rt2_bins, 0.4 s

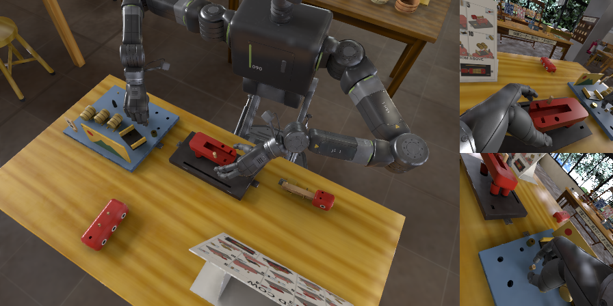R 370 -348 18, 0 0 -100, 90 43 0, 11, tips 15 29 124, 16 65 125, 6 44 74, -10 40 66, -21 39 60. L 429 -5 67, -15 -77 -62, -99 13 8, 86, tips 15 3 125, 24 -97 125, 6 -98 125, -10 -40 66, -21 -39 60. Base. Camera 916 205 900, -51 -21 -83, -40 91 1

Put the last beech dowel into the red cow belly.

0 128 128 127 128 128 128 244 128 131 127 129 124 127 128 127 127 128 128 128 128 128 128 128 128 128 128 128 128 25 128 128 128 128 128 128 128 128 128 128 128 128 128 128 128 128 128 128
